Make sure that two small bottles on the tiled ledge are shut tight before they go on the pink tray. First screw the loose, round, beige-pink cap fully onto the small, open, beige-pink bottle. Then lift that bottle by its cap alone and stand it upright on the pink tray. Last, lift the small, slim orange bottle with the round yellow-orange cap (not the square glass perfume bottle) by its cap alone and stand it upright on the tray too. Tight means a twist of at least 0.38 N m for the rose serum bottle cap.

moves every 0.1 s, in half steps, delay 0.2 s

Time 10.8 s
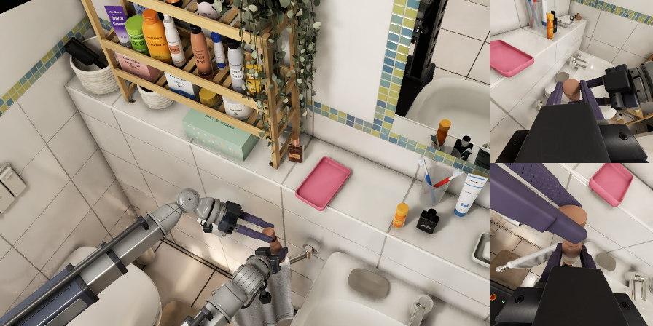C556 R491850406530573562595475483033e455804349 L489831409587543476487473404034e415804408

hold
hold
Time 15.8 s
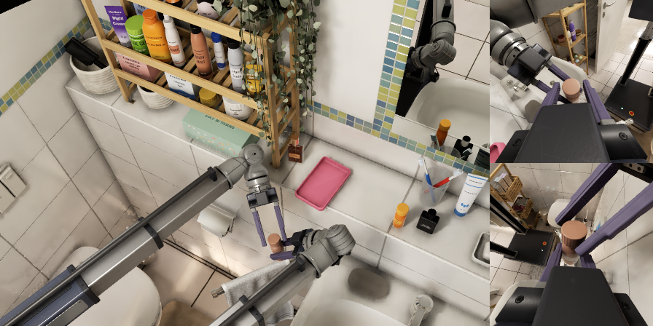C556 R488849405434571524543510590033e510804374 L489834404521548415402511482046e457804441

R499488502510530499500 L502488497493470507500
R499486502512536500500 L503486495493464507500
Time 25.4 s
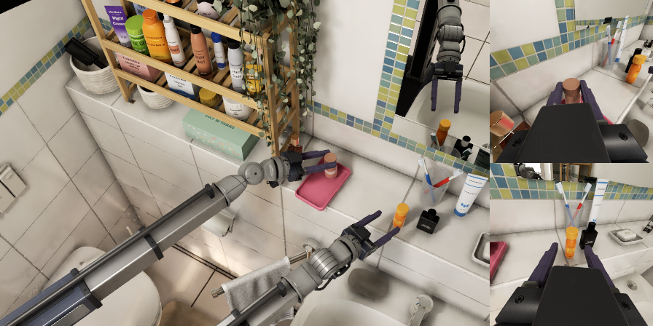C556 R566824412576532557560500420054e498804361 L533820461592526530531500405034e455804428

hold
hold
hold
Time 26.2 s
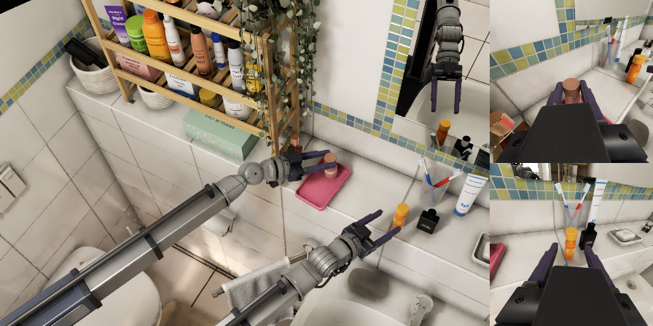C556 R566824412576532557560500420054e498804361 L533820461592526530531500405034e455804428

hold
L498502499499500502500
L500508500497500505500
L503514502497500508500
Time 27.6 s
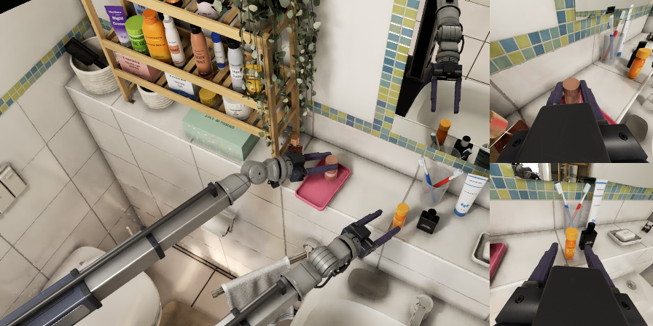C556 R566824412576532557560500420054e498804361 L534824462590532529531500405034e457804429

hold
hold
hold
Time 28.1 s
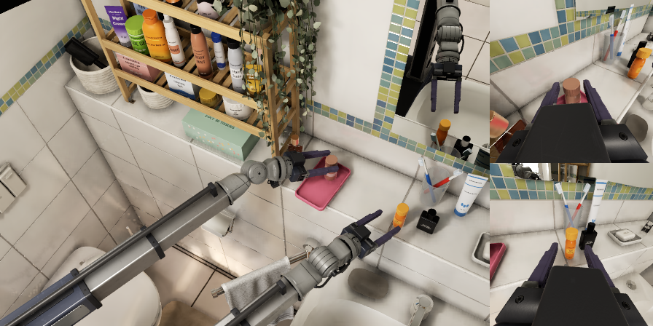C556 R566824412576532557560500420054e498804361 L534824462590532529531500405052e457804429

L483494493
L464492489501500498500
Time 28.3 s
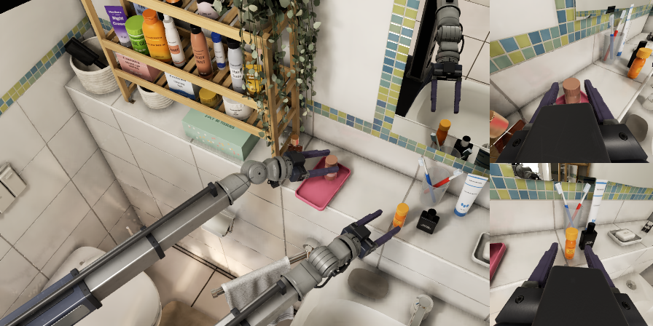C556 R566824412576532557560500420054e498804361 L534824462590532529531500405052e457804429

L443492481
L423492476501500498500
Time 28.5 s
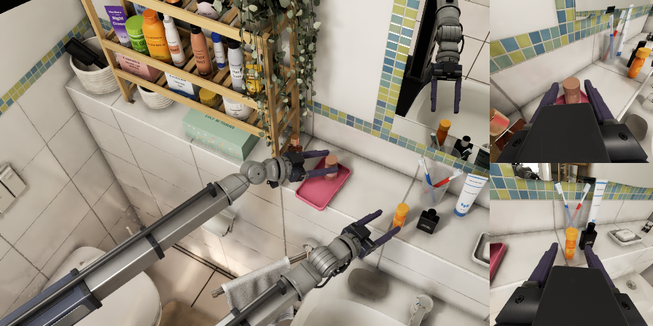C556 R566824412576532557560500420054e498804361 L531824461590532529531500405052e455804428

L410494469
R502496501 L401494468
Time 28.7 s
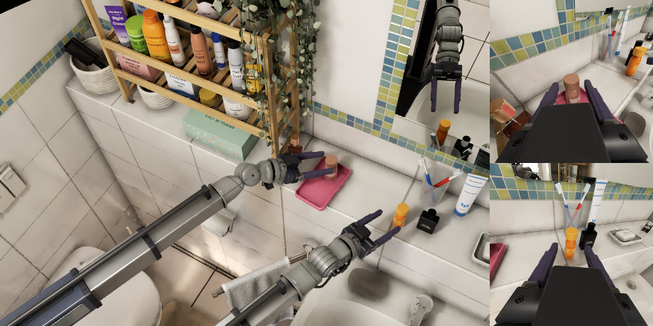C556 R566824412576532557560500420054e498804361 L527824459590531530531500405052e448804425

R511496509 L398496469
R524496518 L399496472
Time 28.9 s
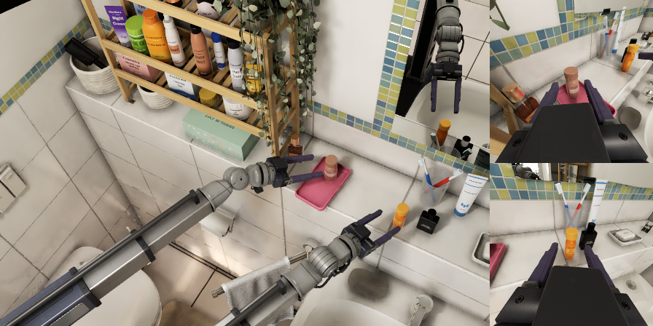C556 R566824412576532557560500420054e498804361 L518823456590531530531500405052e439804421

R540496531 L398498476
R545496534 L401498487
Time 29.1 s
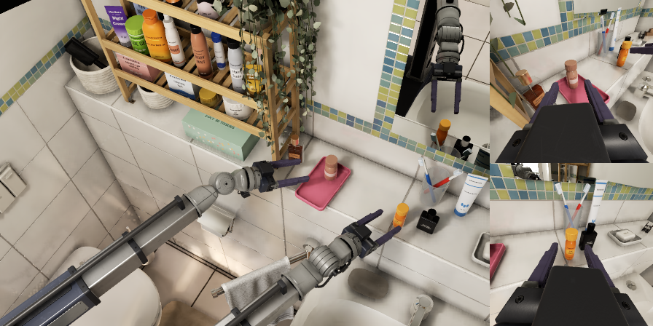C556 R567824413576532557560500420054e501804363 L508823453590531530531500405052e429804418

R543496533 L401498494
R531496525 L416496500
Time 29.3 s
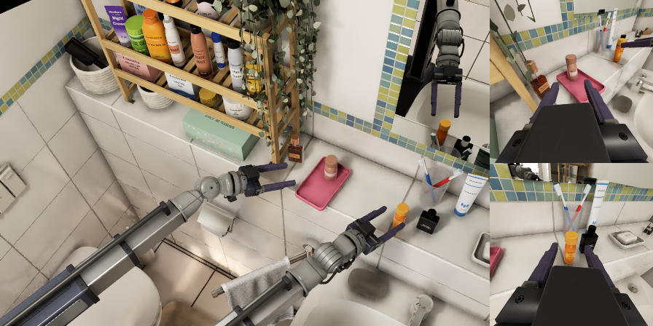C556 R572824416576532557560500420054e505804366 L498823451590531530531501405052e420804416

R518496517 L438498500
R509496508 L463498502500500500500
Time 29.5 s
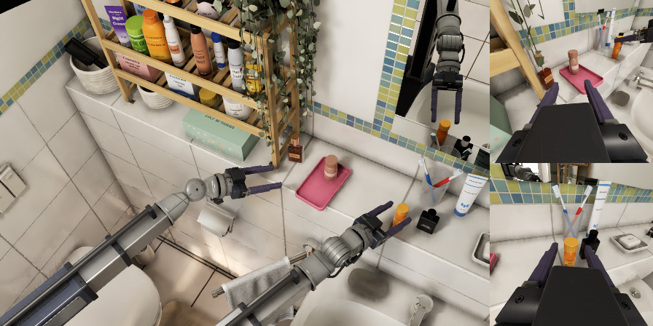C556 R576824419576532557560500420054e509804369 L489823451590531530531501405052e412804415

L483498501
hold
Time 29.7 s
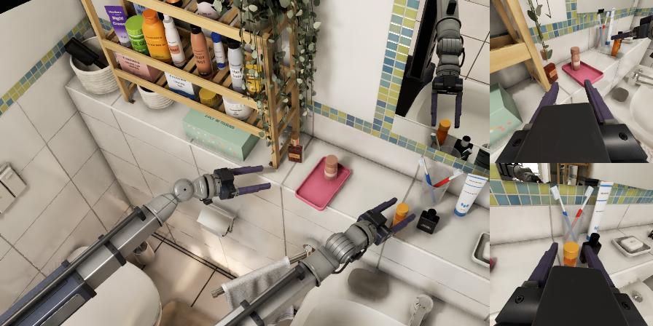C556 R578824420576532557560500420054e510804370 L483823451590531530531501405052e408804415

hold
hold
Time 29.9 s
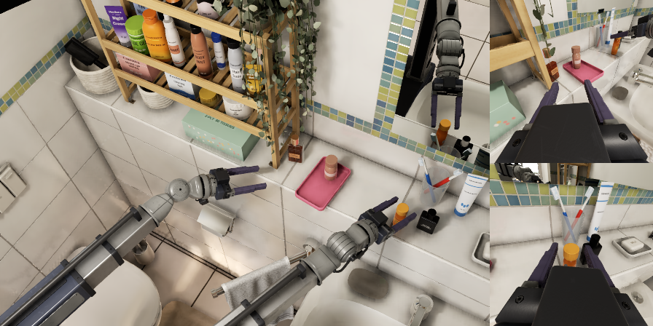C556 R578824421576532557560500420054e510804370 L482823451590531530531500405052e408804415

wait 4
R498496499500500500460
hold
hold
hold
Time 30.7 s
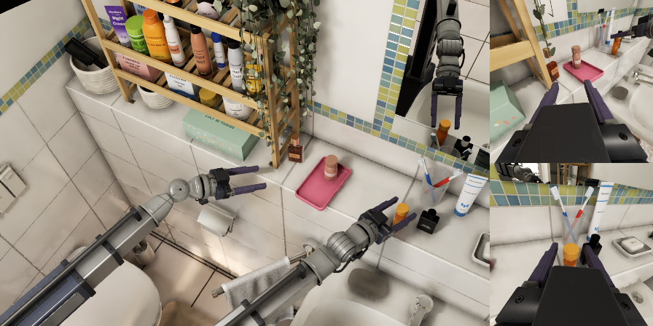C556 R578824421576532557560500420054e510804370 L482823451590531530531500405052e408804415

hold
hold
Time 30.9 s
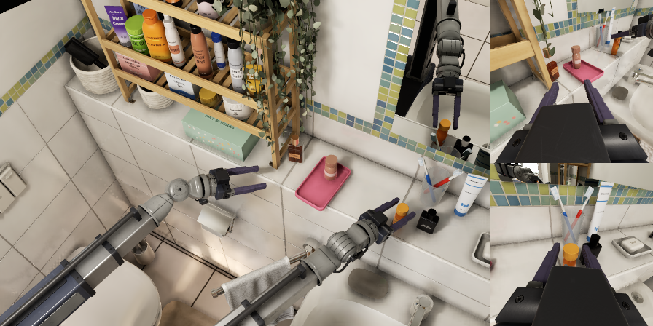C556 R578824420576532557560500420037e510804370 L482823451590531530531500405052e408804415

hold
hold
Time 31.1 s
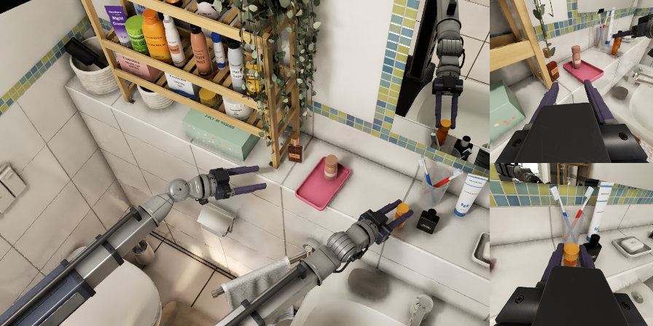C556 R578824420576532557560500420030e510804370 L482823451590531530531500405052e408804415

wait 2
R496488499502500497500
R492478497505500492500
R481460492512500486500
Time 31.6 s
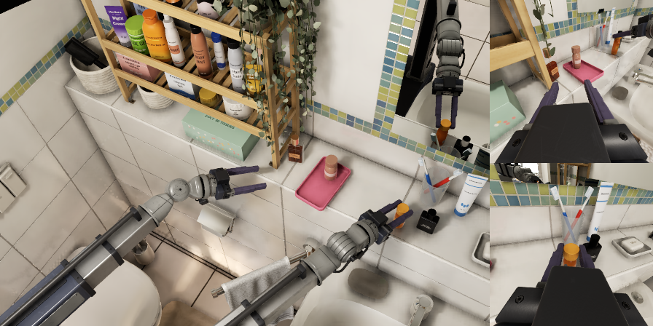C556 R578824420576532557560500420030e510804370 L482823451590531530531500405052e408804415

R468448491515500481500 L498498499
R444440490516498479500
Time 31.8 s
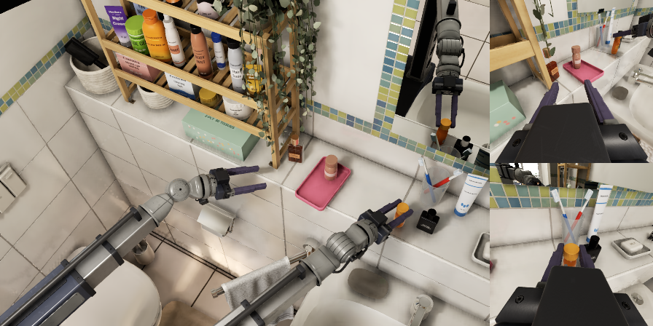C556 R577822420577528557560500420030e508804369 L482823451590531530531500405052e408804415

R428440493516494479500
R412450507514492483500
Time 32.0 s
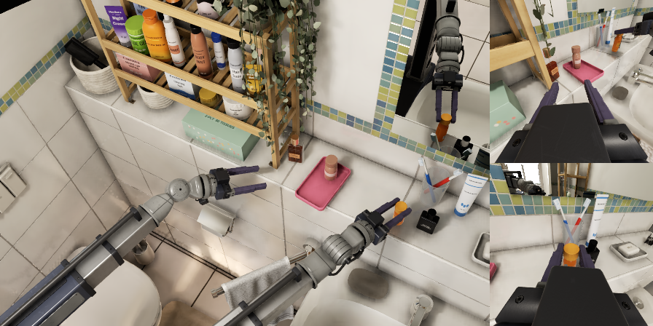C556 R574817419578520559560500420030e503804367 L482823451590531530531500405052e408804415

R404464523508490488500
R402480541504488493500
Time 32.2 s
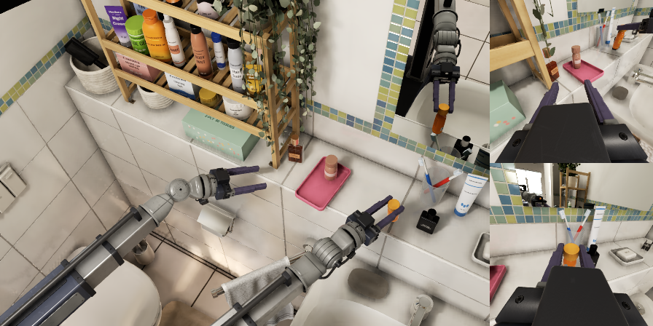C556 R567811419578512561562500421030e496804365 L482823451590531530531500405052e408804415

R399492551501486498500
R400496557500484500500
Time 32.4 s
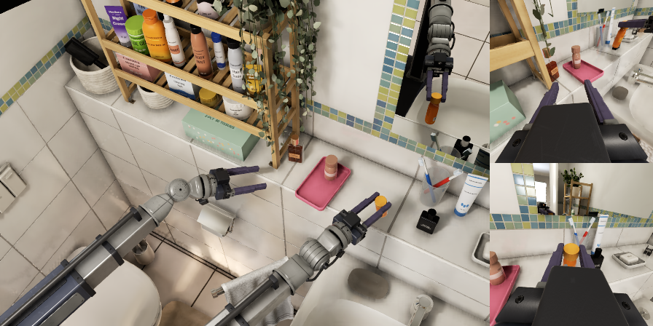C556 R557809421576507564564500423030e488804366 L482823451590531530531500405052e408804415

R398498557500484500500
R399498558500484500500
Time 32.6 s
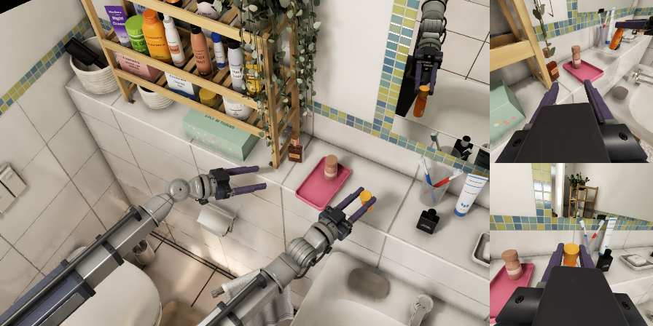C556 R548808427573507568568500427030e482804368 L482823451590531530531500405052e408804415

R401500559499484502500
R414510561495486504500
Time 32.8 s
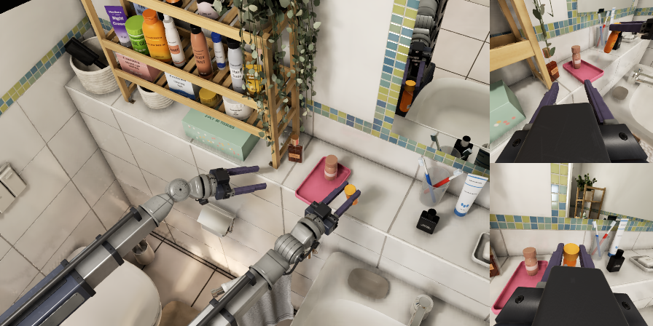C556 R538808432570507571572500430030e475804370 L482823451590531530531500405052e408804415

R430524562490488508500
R457538555485490512500
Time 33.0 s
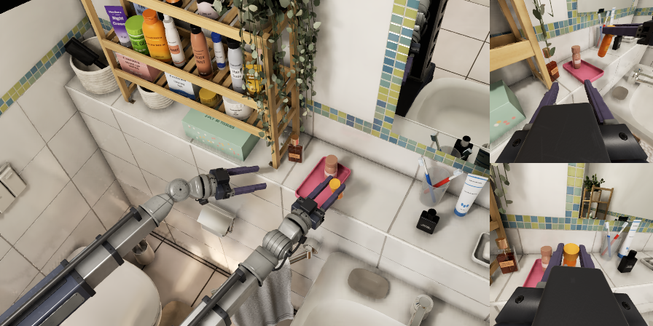C556 R527809439565508576576500435030e470804373 L482823451590531530531500405052e408804415

R480544542484494513500
R495536526485496512500
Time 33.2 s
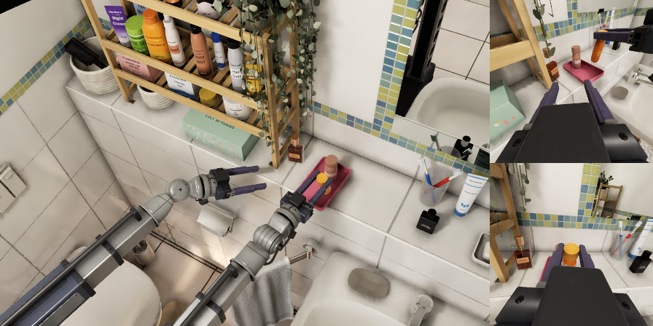C556 R523812444563512577578500437030e468804377 L482823451590531530531500405052e408804415

R501526513490498508500
R502512504495500504500
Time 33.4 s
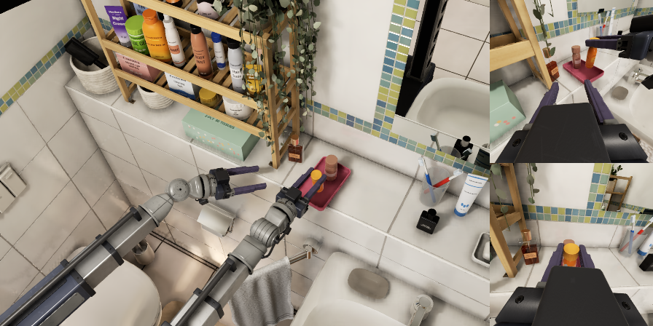C556 R522816447561519577579500438030e469804380 L482823451590531530531500405052e408804415

hold
hold
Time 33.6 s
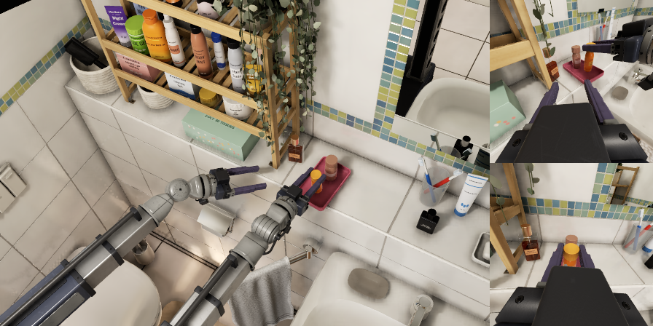C556 R522819448560523577579500439030e469804381 L482823451590531530531500405052e408804415

R498498499500500500500
hold
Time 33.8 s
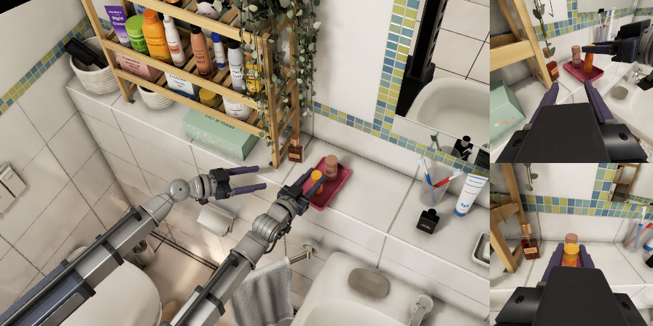C556 R522819448560524577579500438030e469804381 L482823451590531530531500405052e408804415

R500500500499500502500
R502506501496500502500
R502512504495500504500
R504516505492500504500
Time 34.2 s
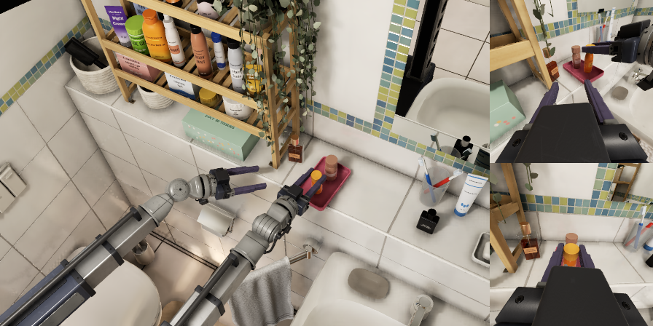C556 R522819449560524576579500438030e470804381 L482823451590531530531500405052e408804415

R504516505494500506500
R502510504495500504500
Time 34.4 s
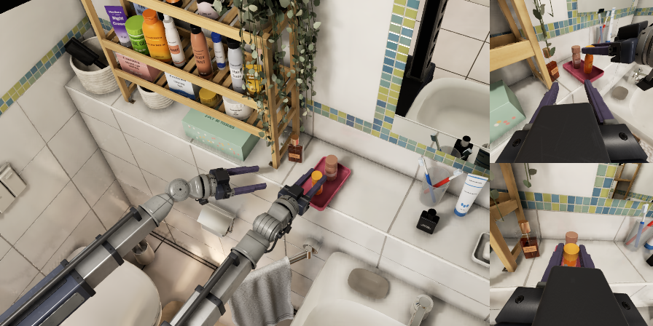C556 R523821449559527576579500438030e470804382 L482823451590531530531500405052e408804415

R500504500
R498500499
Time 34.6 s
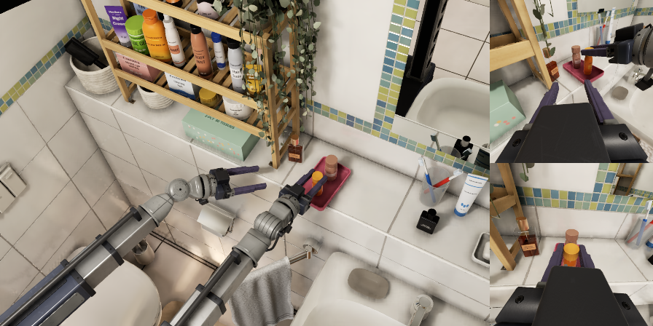C556 R523823450559530575579500438030e471804383 L482823451590531530531500405052e408804415

hold
hold
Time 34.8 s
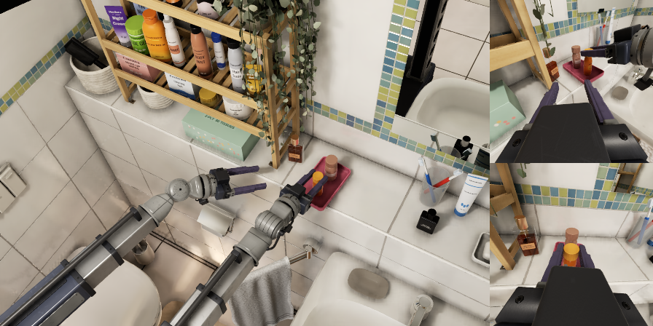C556 R523823450559530575579500438030e471804383 L482823451590531530531500405052e408804415

R498498499500500500522
hold
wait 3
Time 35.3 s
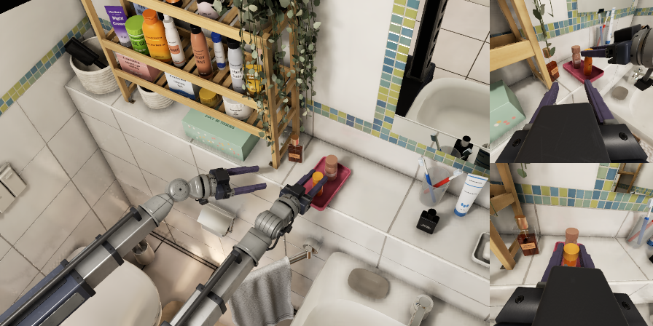C556 R523823450559530575579500438033e471804383 L482823451590531530531500405052e408804415

hold
hold
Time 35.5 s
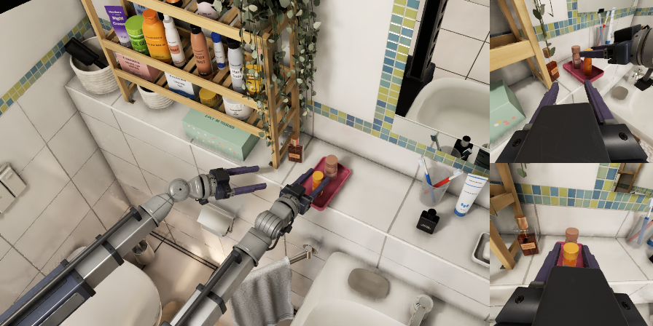C556 R523823450559530575579500438052e471804383 L482823451590531530531500405052e408804415

hold
R498498499
R493498493
R484496480
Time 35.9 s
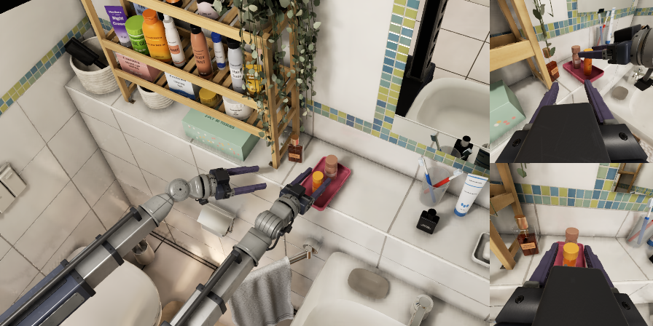C556 R523823450559530575579500438052e471804383 L482823451590531530531500405052e408804415

R469494463501500498500
R457492445
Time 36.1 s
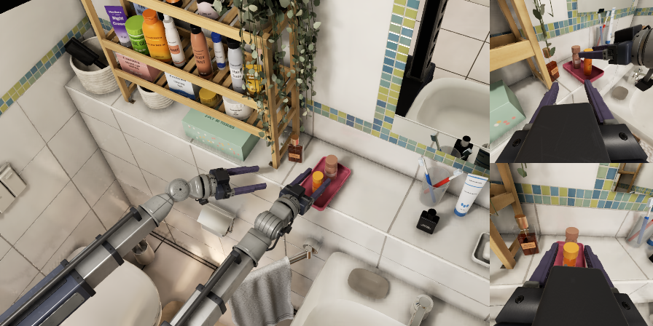C556 R522823448559530575579500438052e470804382 L482823451590531530531500405052e408804415

R446492433503500499500
R441494425
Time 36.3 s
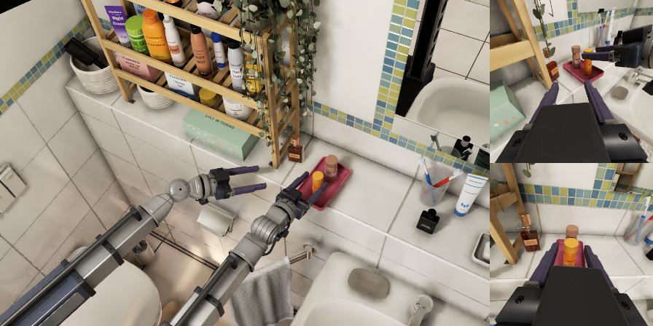C556 R518823443559529575579500438052e466804377 L482823451590531530531500405052e408804415

R440496424
R445496428
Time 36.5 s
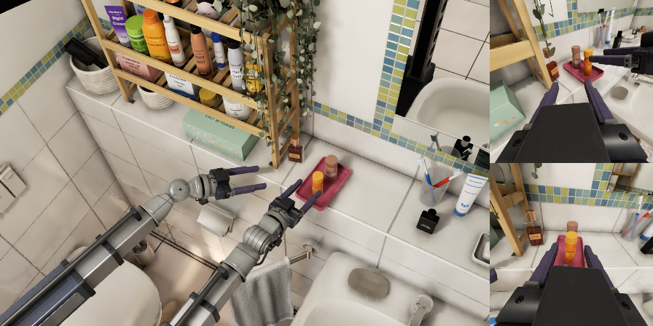C556 R513822436559529576579500438052e461804369 L482823451590531530531500405052e408804415

R455498444
R470498461
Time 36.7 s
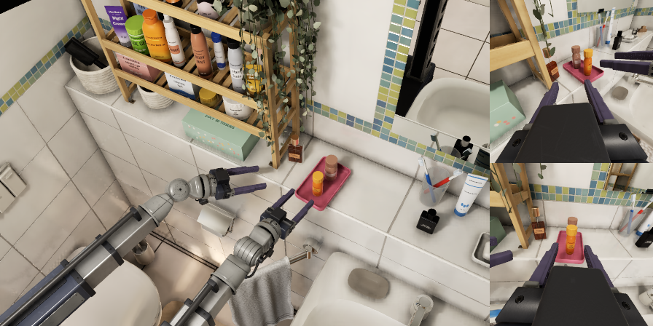C556 R507822429559529576579500438052e455804362 L482823451590531530531500405052e408804415

R485498483 L500498500
R494498494
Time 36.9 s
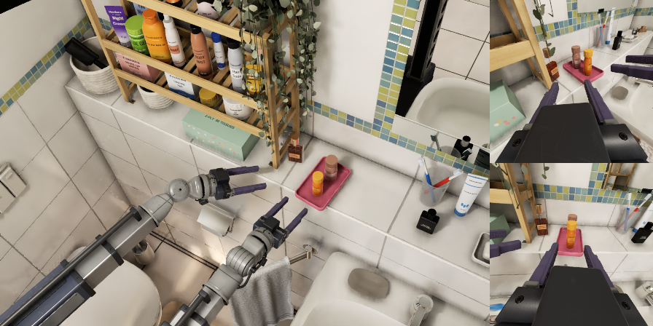C556 R504822425559529576579500438052e452804358 L482823451590531530531500405052e408804415

hold
hold
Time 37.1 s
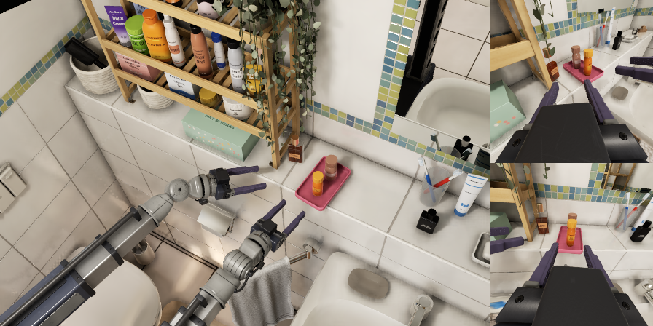C556 R503822424559529576579500438052e451804357 L482823451590531530531500405052e408804415

hold
hold
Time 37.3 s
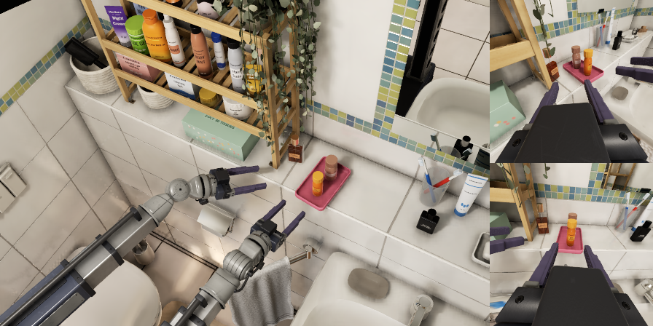C556 R503822424559529576579500438052e451804357 L482823451590531530531500405052e408804415

R500498500
hold
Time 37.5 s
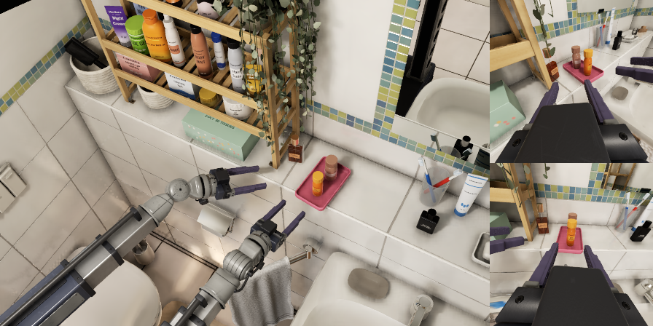C556 R503822424559529576579500438052e451804357 L482823451590531530531500405052e408804415

R500498500
hold
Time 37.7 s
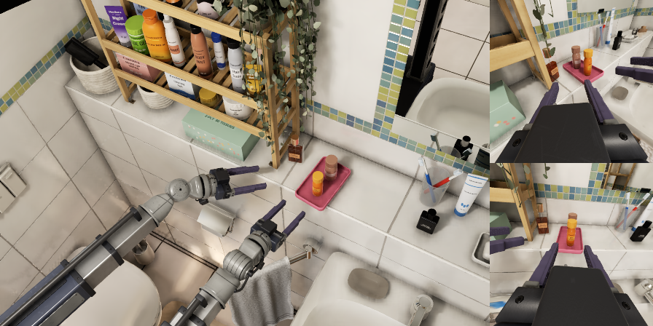C556 R503822424559529576579500438052e451804357 L482823451590531530531500405052e408804415

hold
hold
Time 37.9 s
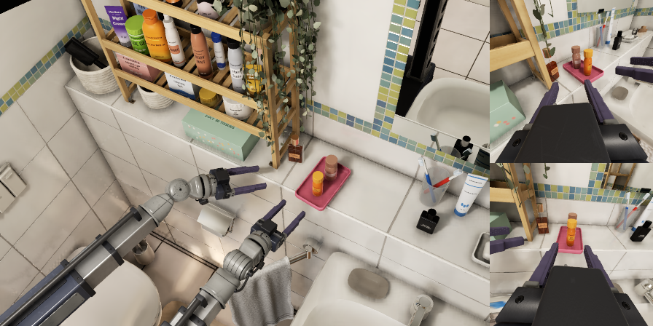C556 R503822424559529576579500438052e451804357 L482823451590531530531500405052e408804415

done
